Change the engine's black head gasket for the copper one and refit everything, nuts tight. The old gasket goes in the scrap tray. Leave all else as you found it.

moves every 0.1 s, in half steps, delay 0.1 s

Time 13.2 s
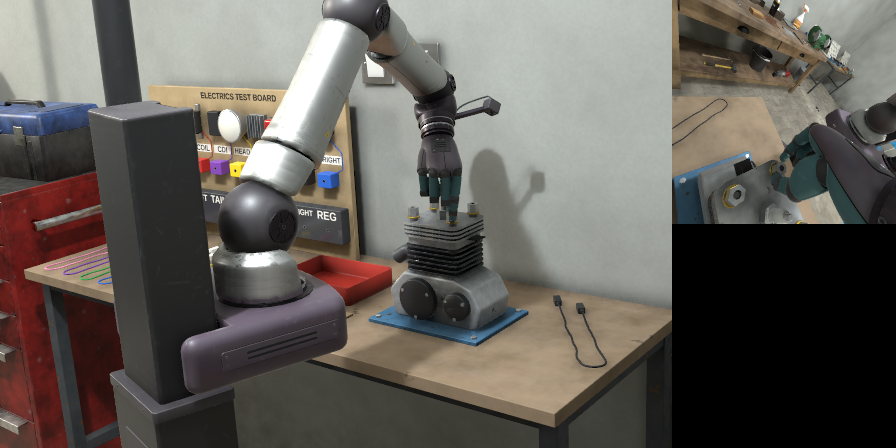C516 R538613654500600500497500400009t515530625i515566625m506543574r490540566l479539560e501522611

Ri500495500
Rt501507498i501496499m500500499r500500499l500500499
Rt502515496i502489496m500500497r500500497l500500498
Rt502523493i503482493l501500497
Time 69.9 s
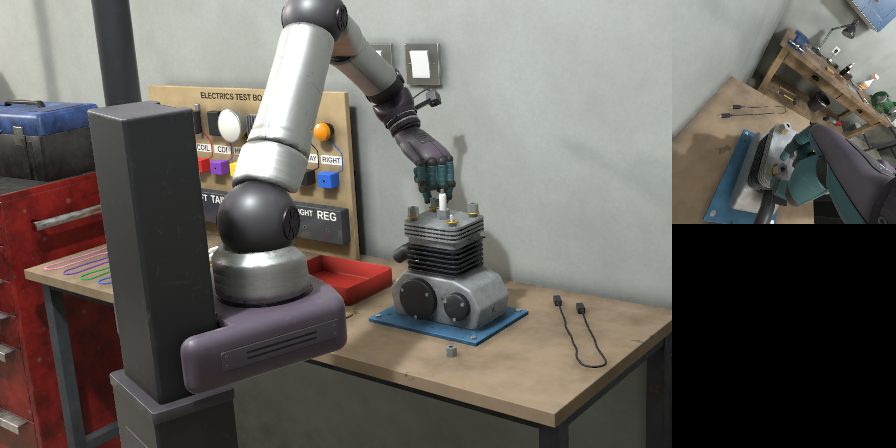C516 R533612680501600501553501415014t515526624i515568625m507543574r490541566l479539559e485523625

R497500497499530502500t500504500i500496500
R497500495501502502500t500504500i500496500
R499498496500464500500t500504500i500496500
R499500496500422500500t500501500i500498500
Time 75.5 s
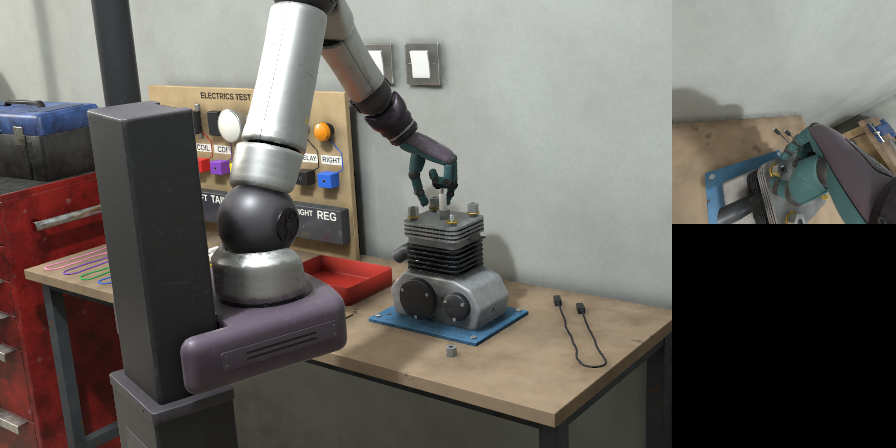C516 R533612680499600501600501495015t515526624i515568626m506544574r490540566l479539559e483511605

R495500495498654499500
R495500495498654501500
R493500496496634501500t500504501i501493500
R493500498496592501500
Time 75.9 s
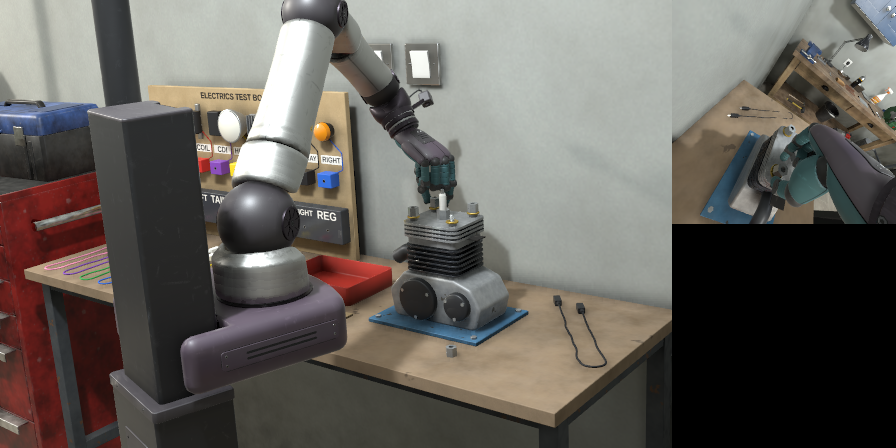C516 R533612680501600502563501422014t515526624i515567626m506544574r490540566l479539559e485521622

R495498497497540503500t500504500i501493499
R497498497499494502500t500503500i500498500
R499498496501454502500t500505498i501494498r500500499
R499498496500414500500t501511497i502487496m500500497r500500497l500500498e481454451
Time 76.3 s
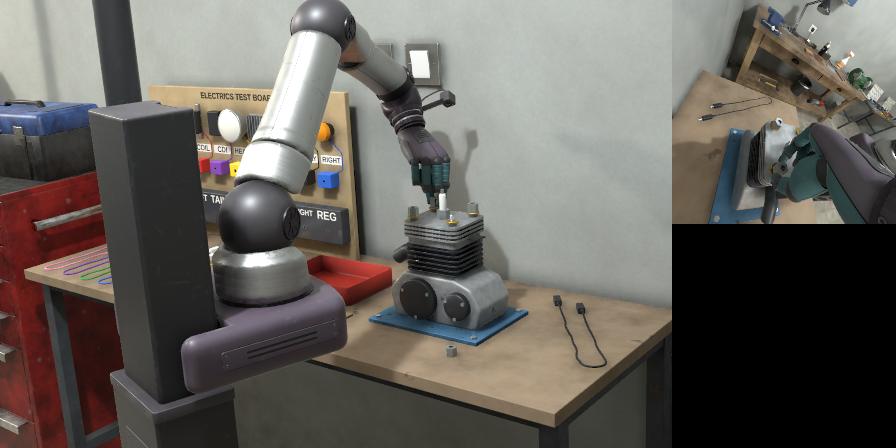C516 R533613680500600500543500410007t516531625i516561626m506544574r490540566l479539559e488528629

R499498496500380500500t501518494i503481493
R499498498500358500500t501518494i503481493m500500497r500500497l500500497
R499498498500350500500t501519494m500500497r500500497
R498498499500348500500m500500497r500500497l501501498
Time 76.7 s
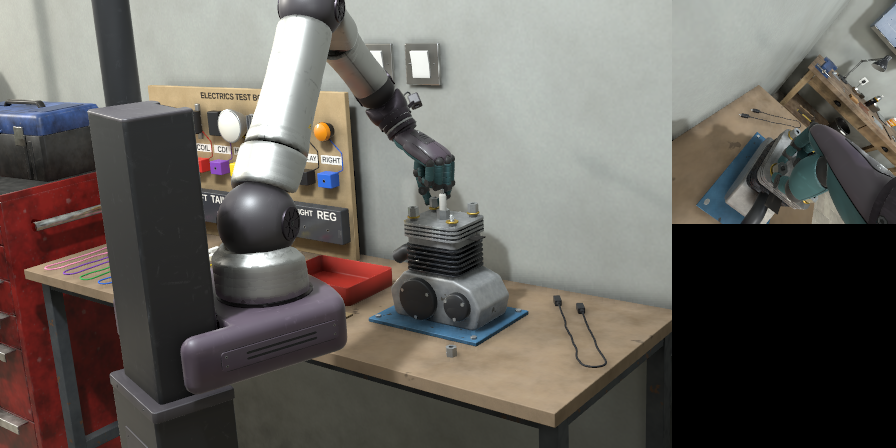C516 R533613680499600500588501452004t516532624i516558625m506544571r490540563l479540557e484519619

R497498497500350500500t501517494i502484494m500500497r500500497l501501498
R497498497502352499500t501516495i502485495m500500497r500500497l501501498
R497498497502360499500t500514495i502487495m500500497l500500498
R498498494502374499500t500512496i502487495m500500497r500501497l500500498e543486420
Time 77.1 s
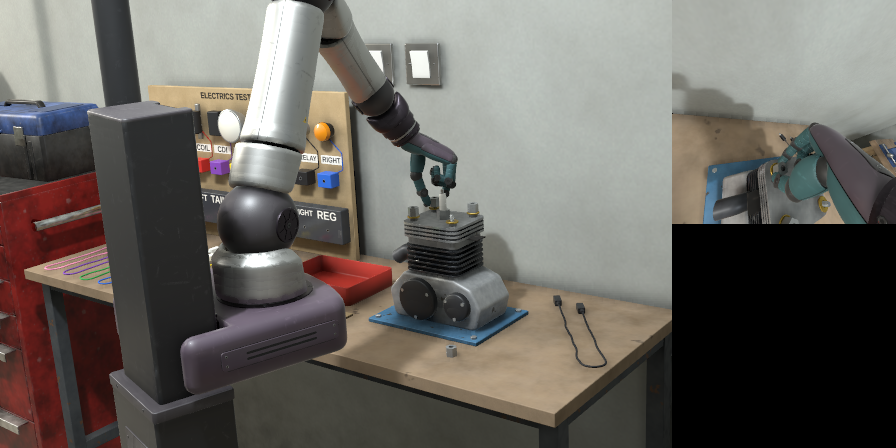C516 R533613681499600499595501532004t516533624i516559625m506544567r490540559l479541554e482510603

R499500496502390499500t500510497i502488496m500500497l500500498
R501500496502402499500m500500497l500501498
R501500496502406501500t501512497i503485495m500501498r499501499
R501500496502406501500e654562403
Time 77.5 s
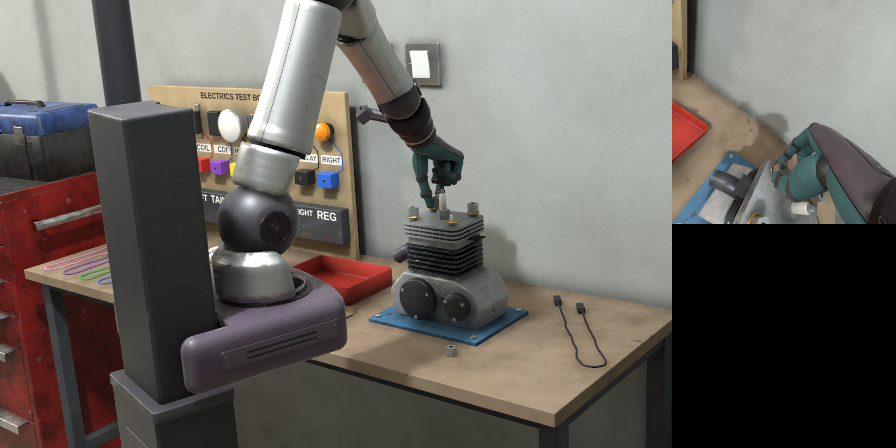C516 R532613681500600499559501581004t516533624i516560625m506544563r490541557l479541551e490509591

R501498498503406503500t500512496r500501499
R501498498503398503500t501511496i502486495r500502499
R501496498503384503500
R501496498503370503500t501511497i501488496
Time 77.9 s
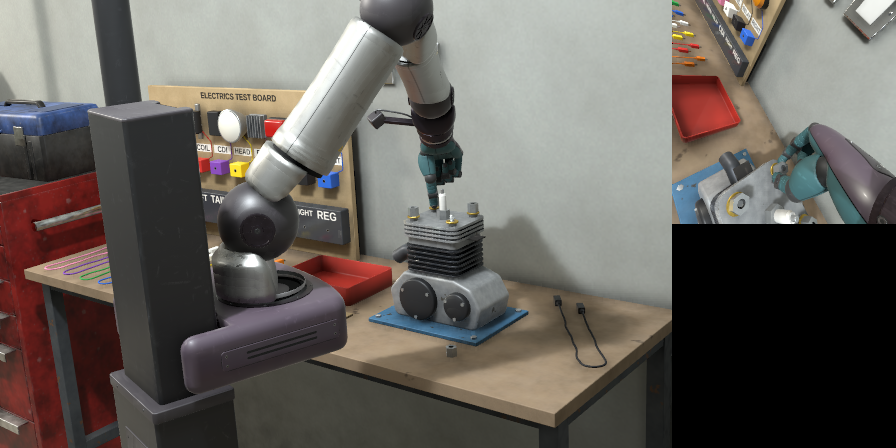C516 R532613681501600499509501600005t515532624i517559625m506545563r490543556l478541551e514520577

R501496496501358504500t502515495i502485494
R501496496501352504500t501518494i502483493
R501498498501348504500e571650595
R501498498499348504500i503483494
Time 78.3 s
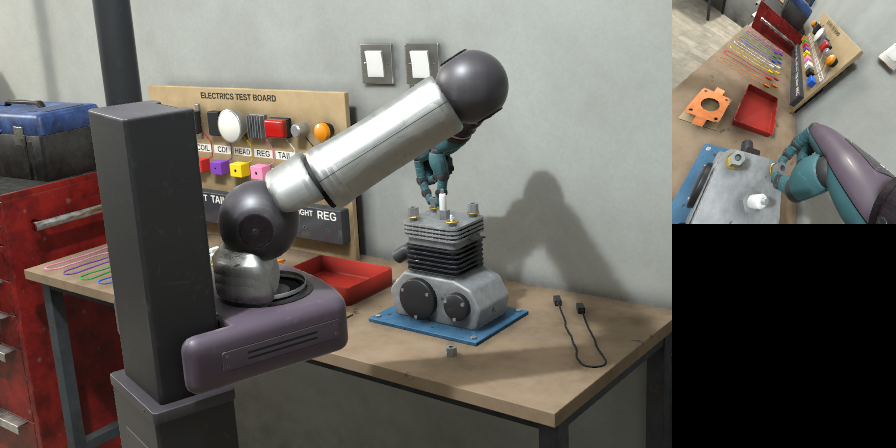C516 R532612681502600500438502578005t516532624i516559625m506545563r490543556l478541551e537547573

R501498498499346504500
R501498496499368502500
R499498498499412502500t499515495
R499498496497456503500t499513496i502484494
